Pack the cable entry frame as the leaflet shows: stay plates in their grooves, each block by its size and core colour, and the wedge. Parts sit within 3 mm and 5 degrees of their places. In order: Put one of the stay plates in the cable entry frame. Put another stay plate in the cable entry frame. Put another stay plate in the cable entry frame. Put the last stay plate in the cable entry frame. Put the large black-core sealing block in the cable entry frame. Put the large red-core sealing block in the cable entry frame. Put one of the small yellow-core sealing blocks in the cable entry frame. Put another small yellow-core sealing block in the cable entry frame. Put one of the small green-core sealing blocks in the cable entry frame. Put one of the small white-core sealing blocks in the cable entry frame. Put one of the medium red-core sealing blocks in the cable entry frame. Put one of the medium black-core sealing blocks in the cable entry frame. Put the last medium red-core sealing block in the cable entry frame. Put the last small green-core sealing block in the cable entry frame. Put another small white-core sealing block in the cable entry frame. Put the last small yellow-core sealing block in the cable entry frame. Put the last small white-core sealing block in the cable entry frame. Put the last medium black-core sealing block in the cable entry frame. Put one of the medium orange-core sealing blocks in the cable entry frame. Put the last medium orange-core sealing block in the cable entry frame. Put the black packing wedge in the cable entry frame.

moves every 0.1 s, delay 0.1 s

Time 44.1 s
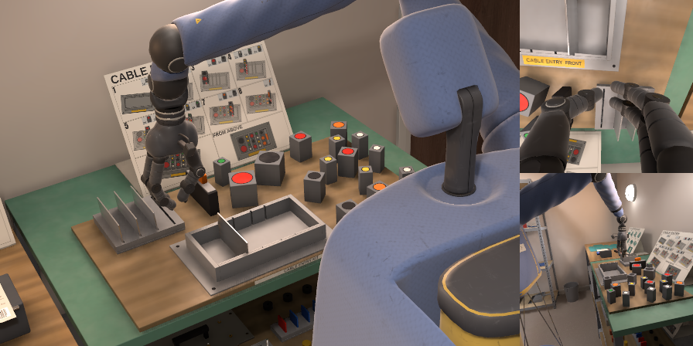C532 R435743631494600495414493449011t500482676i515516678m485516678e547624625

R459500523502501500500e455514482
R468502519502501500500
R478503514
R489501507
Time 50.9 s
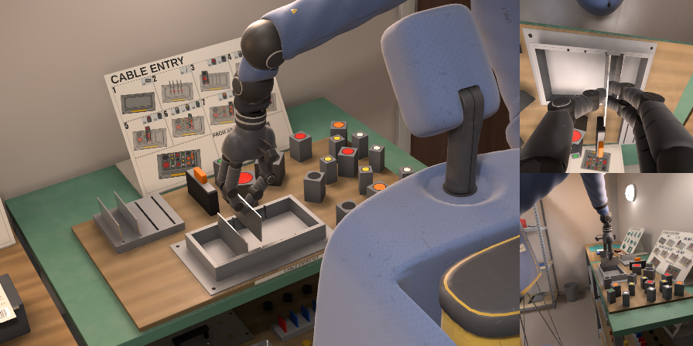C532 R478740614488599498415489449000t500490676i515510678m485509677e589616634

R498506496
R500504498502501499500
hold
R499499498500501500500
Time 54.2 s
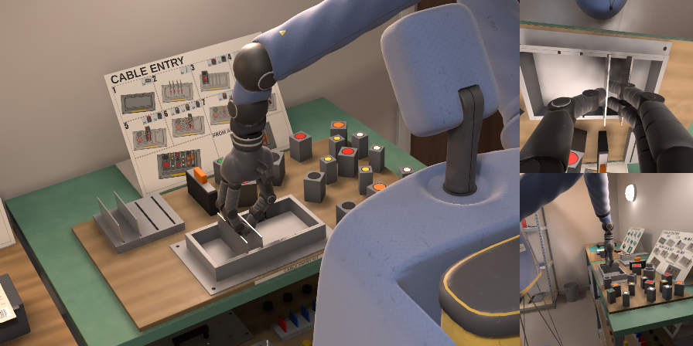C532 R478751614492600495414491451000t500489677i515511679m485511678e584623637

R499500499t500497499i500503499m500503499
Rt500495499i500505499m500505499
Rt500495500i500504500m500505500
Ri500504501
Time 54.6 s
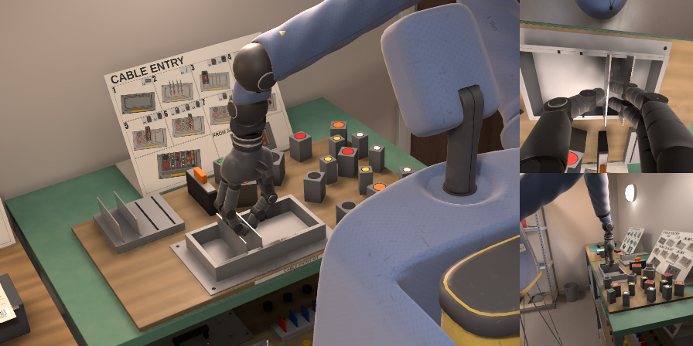C532 R478752614492600495414491451009t500483676i515515677m485515677e584623637

hold
Ri500503501m500504502
R499499498i500504501
Rm500504502
hold
R497495499m500504501
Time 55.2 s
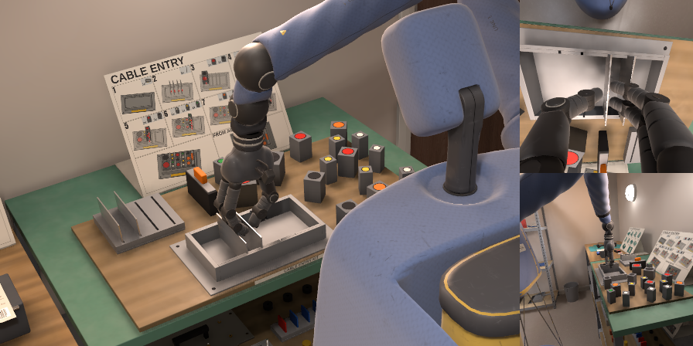C532 R478752614491600495414490451011t500483676i515516678m485516678e584623637

R494486500m500505501
R484481503
R471482508i500499500m500498500
R461488512e466497491
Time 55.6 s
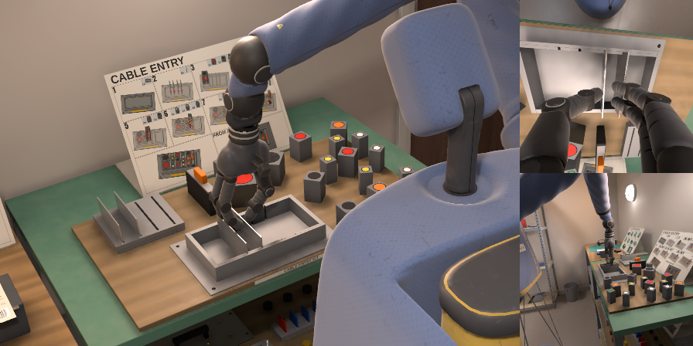C532 R471745616491600495414490450014t500482676i515518678m485520679e579621635

R455495514501499499500m500497499
R453498515
R453499515501500500500i500499500
R454499515501501500500
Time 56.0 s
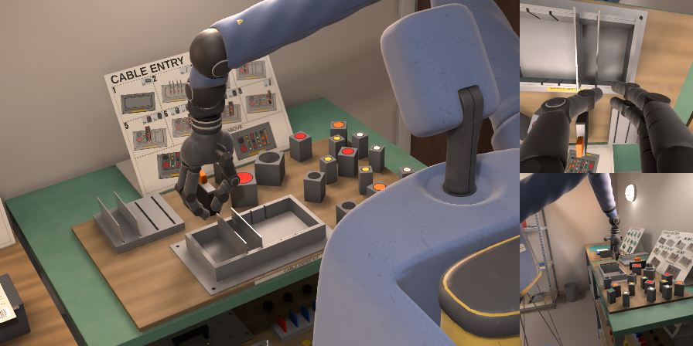C532 R453744622493600496414492450012t500482676i515517678m485517678e561622630

R454499514e454507485
R453498514501500500500
R453498514
R454499514502500500500
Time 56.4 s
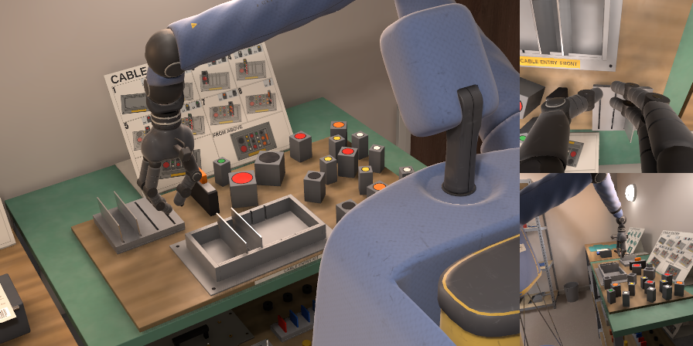C532 R433744629494600496414493450012t500482676i515517678m485517678e542625623

R456500515
R461499512501500500500
R470498509501500500500
R481499505
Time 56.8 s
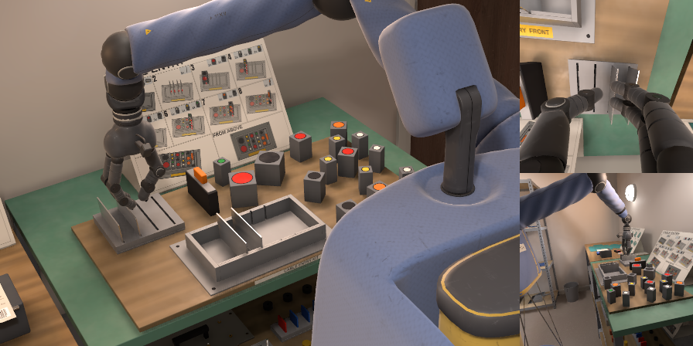C532 R413744635495600496414494450012t500482676i515517678m485517678e524630614

R492499502
hold
hold
hold
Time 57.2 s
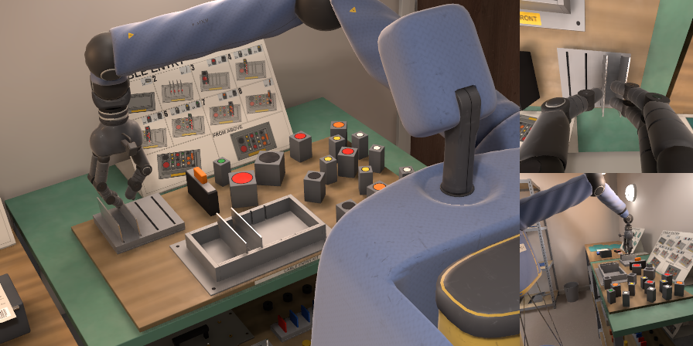C532 R411744636495600497414494450012t500482676i515517678m485517678e522631612

hold
hold
R501499499
hold
hold
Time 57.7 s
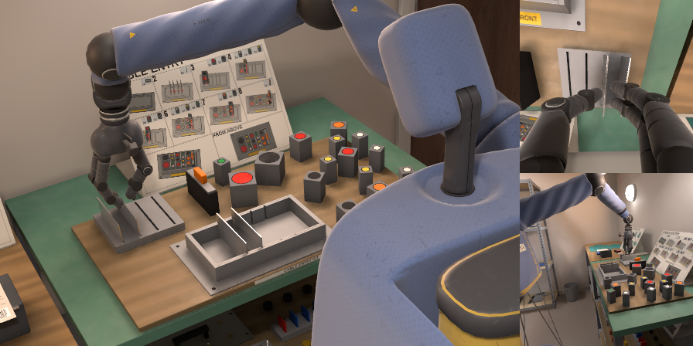C532 R411744636495600497414494450012t500482676i515517678m485517678e523631613

hold
R500508500501500499500
R500517500e491511498
R500517500
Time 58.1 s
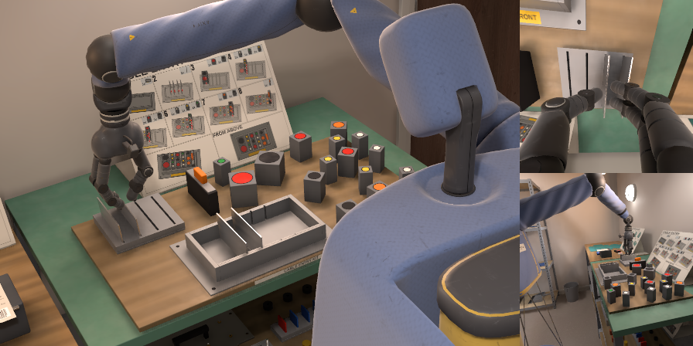C532 R411748636496600498413495450012t500482676i515517678m485517678e521633612

R501510500
R501504499
hold
hold
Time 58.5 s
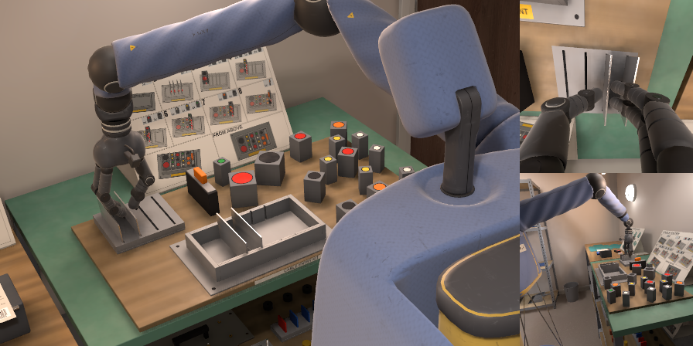C532 R412751636496600498413495450012t500482676i515517678m485517678e521635613

Rt500504500i500495500m500496500
hold
Rt500504500i500494500m500495500
Rt500504500i500494499m500495500
Rt500504500i500495499m500495500
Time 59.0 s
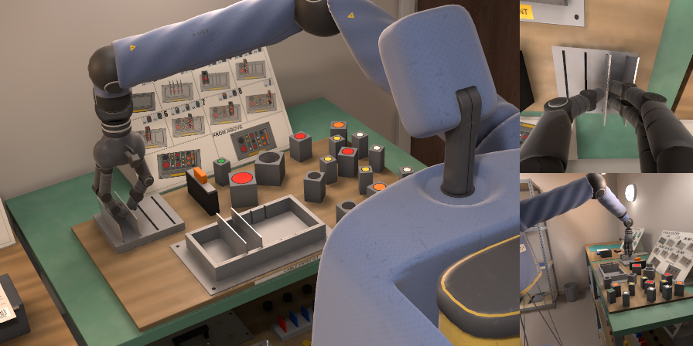C532 R412751636496600498413495450003t500487676i515511678m485512678e521635613

Rt500499500i500499500m500495500
Rt500504498i500496498m500497499
Rt500514493i500489495m500492495
Rt500522489i500483492m500486493
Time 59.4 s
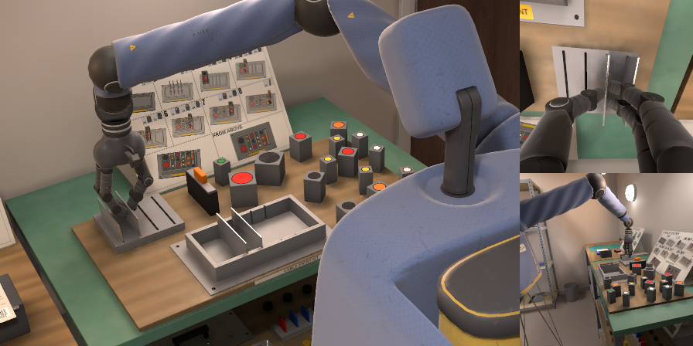C532 R412751636496600498413495450000t500488676i515509678m485509678e521635613

Rt500523488i500482492m500484492
hold
Rt500521489
hold
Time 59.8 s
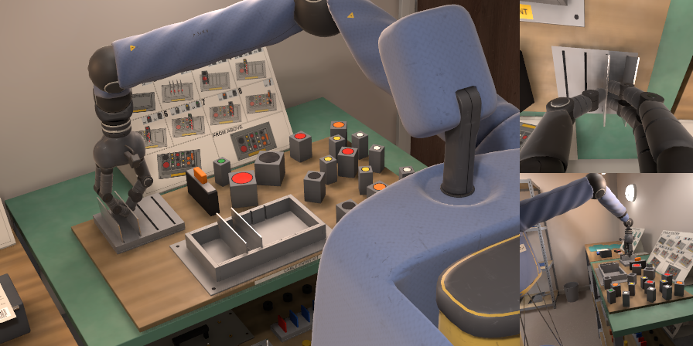C532 R412751636496600498413495450000t500489676i515509678m485509677e521635613

R500496499
R500493499
R501484498
R503475498
R513467496
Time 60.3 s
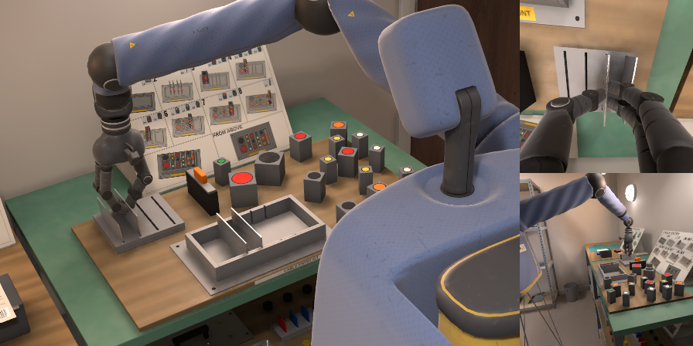C532 R412747636496600498413495450000t500489676i515509678m485509677e523631612

R525464493
R537470491500500501500e539474513
R546480489e548479519
R551490488499500501500e552486522
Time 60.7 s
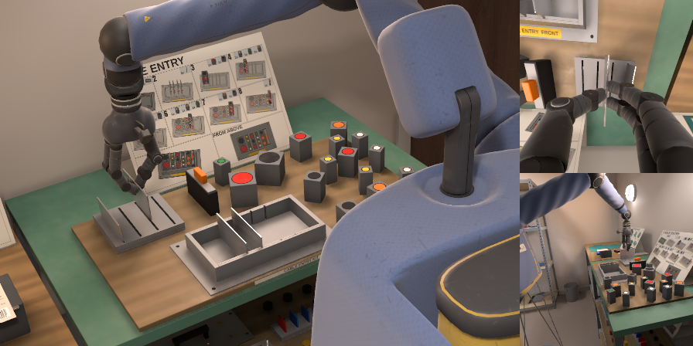C532 R427734633494600499414494450000t500489676i515509678m485509677e540620618

R552496487499500501500e553491522
R552498487499499501500e552493520
R551498487499499501500e551495518
R551499486499500501500e550497516
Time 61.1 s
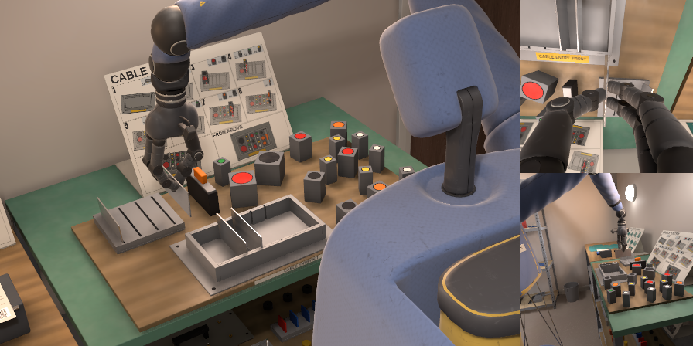C532 R449733628491600498414491450000t500489676i515509678m485509677e564615627

R551499486499500501500e550498513
R551499487e550499511
R551501487500500501500e550501510
R550504487e549503509
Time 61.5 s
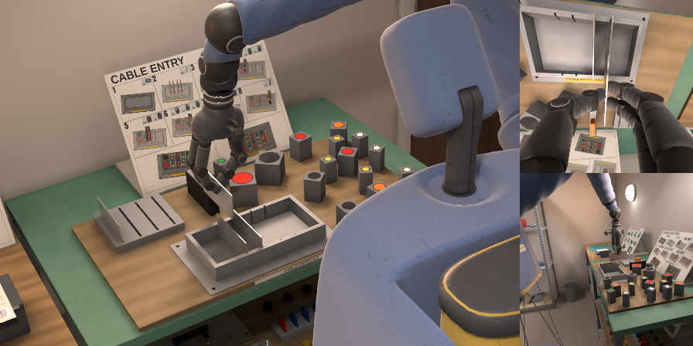C532 R472733623488599498414489450000t500489676i515509678m485509677e587614632

R546507488499499501500e544505507
R532512491
R518514494
R506510497
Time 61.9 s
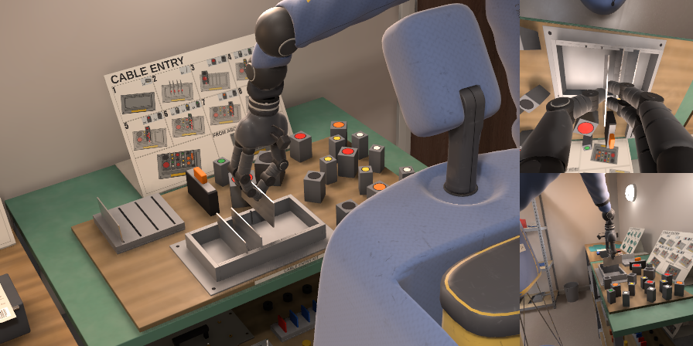C532 R486737620487599498415488449000t500489676i515509678m485509677e600616635

R501502498
hold
hold
hold
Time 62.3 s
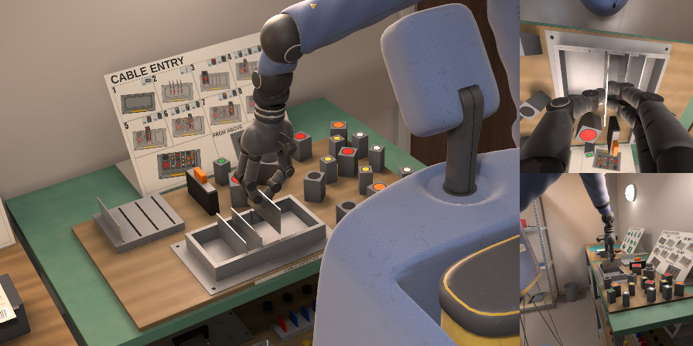C532 R487739620488599497415488449000t500489676i515509678m485509677e601617636

hold
R499499499
R498499499
hold
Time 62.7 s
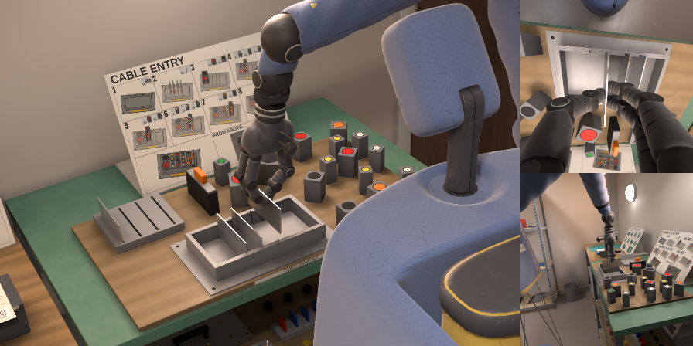C532 R487739620488599497415488449000t500489676i515509678m485509677e600617636

hold
hold
R500501496502501498500
R499505494503502497500
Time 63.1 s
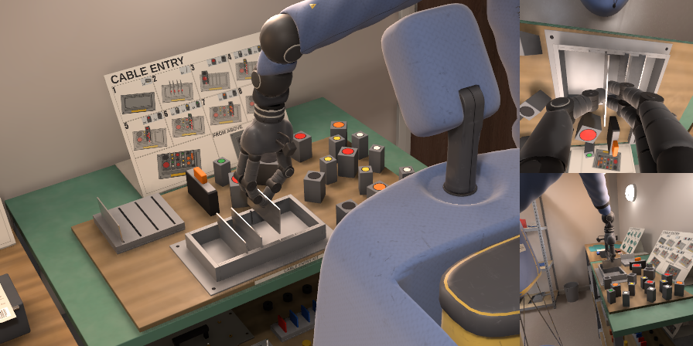C532 R487740620489599499414490450000t500489676i515509678m485509677e599616635

R498505495
R499503497501501499500
R500501498501501500500
hold
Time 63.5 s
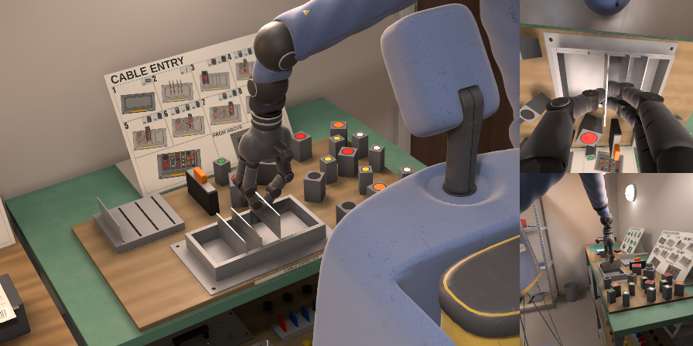C532 R487742619490600501413492451000t500489676i515509678m485509677e596617635

R499499498500502500500
R499499498500502500500
R500500498501500500500
R501500498501498500500
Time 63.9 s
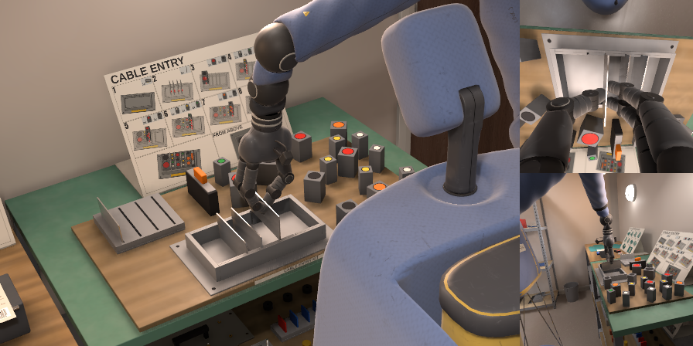C532 R487742619490600501412492452000t500489676i515508678m485509677e596617635

R501500498499499500500
R500500498498501499500
R499500498498500499500
R498500499499499499500
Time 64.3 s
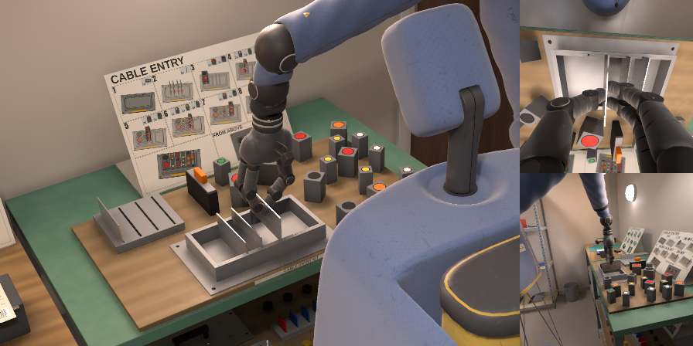C532 R487743618491600499413492452000t500489676i515509678m485509677e596618636

R499499499499499499500
R499499499499498500500
R499500499499500500500
R499500500498502499500
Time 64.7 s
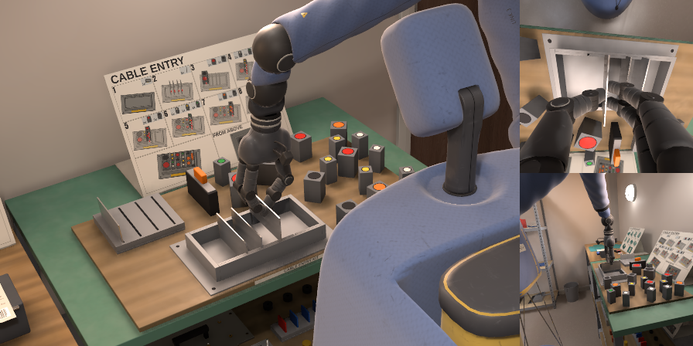C532 R487744619492600497413492451000t500489676i515509678m485509677e595619636

R499500500
hold
hold
hold
R500504499e497502500
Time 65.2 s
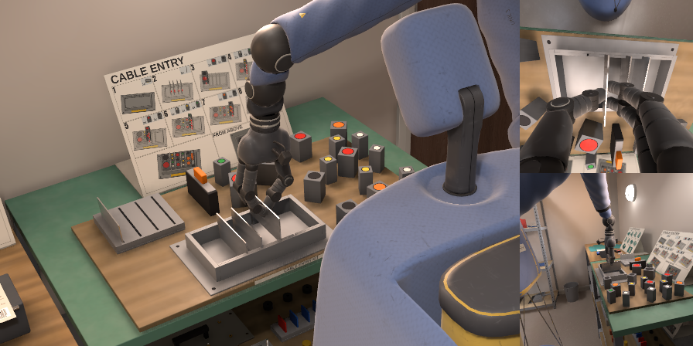C532 R487744619493600496413492452000t500489676i515509678m485509677e595619637

R499511500
R499514500
R500512499
R501508499
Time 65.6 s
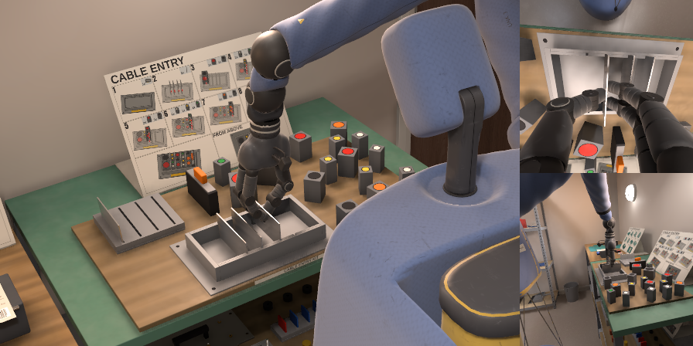C532 R487750619493600496413492452000t500489676i515509678m485509677e593622638

R500504499500500501500
hold
hold
hold
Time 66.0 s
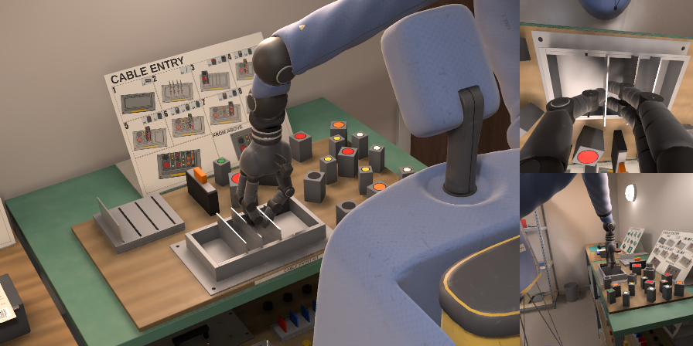C532 R487751619492600496413491452000t500489676i515508678m485509677e594623639

Rt500511495i500491496m500492496
R500499499t500501500i500499500m500499500
Rt500499500i500501500m500501500
Rt500497500i500503500m500502500
Rt500497499i500503499m500503499
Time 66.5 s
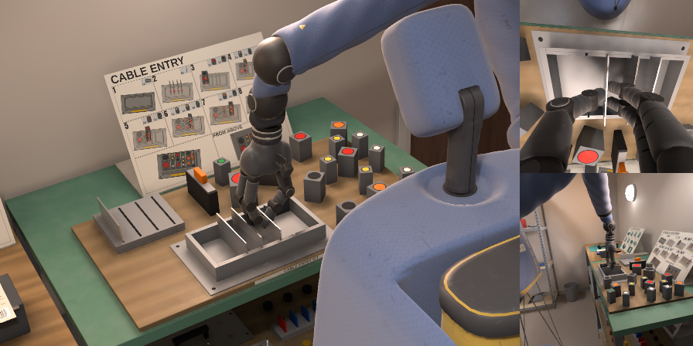C532 R487751619492600496413491452001t500487676i515510678m485511678e594623639

Rt500497500i500504500m500504500
Rt500498500
Rt500498500i500504500
Rm500502500
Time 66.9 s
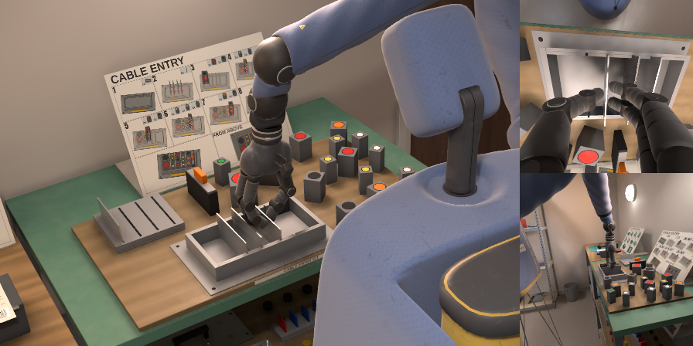C532 R487752619492600496413491452008t500484676i515515678m485515678e594623639

Ri500502500
Rt500499500
Rt500499501
hold
R499493498
R499482498
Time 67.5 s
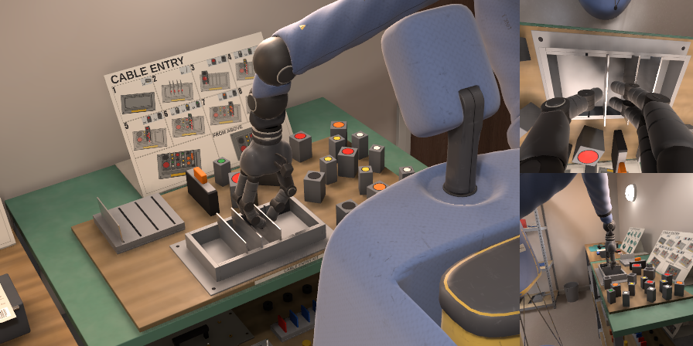C532 R487751619492600496413491452011t500482677i515516678m485516678e594623638

R489477500
R471480503e476491493
R456488505500499499500e460495493
R448495506e452501493
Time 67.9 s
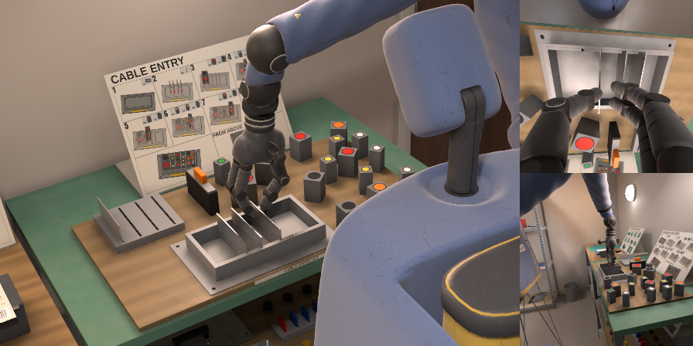C532 R479743620492600496413491452012t500482677i515516678m485516678e585619635

R447499507e451506493
R448499507501500500500e451506491
R448498507501500500500e451507489
R447498506e450508487
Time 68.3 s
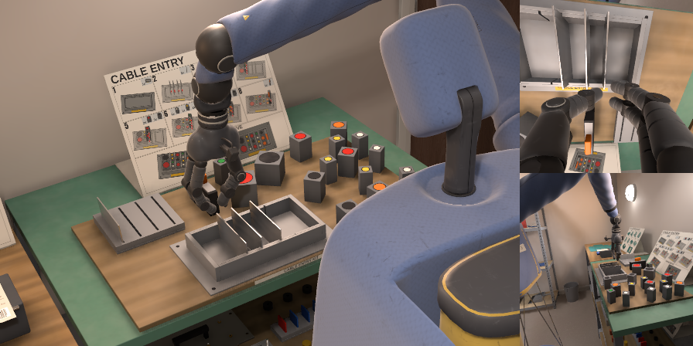C532 R453743624494600495413492451011t500482677i515516678m485516678e563620630

R447499506501500500500
R447499507
R448499507502500500500
R448499507
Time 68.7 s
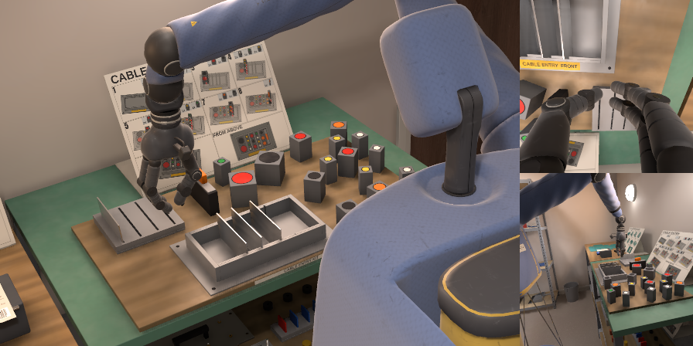C532 R430743627495600496413493451011t500482677i515516678m485516678e541625622

R448499506e448514474
R449500507501499500500e448515470
R455500506
R466502504
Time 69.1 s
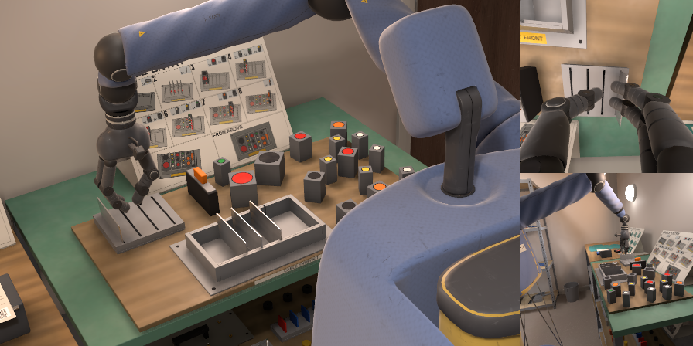C532 R410743630496600496414494450011t500482677i515516678m485516678e519630609

R480502502
R493500501
hold
hold
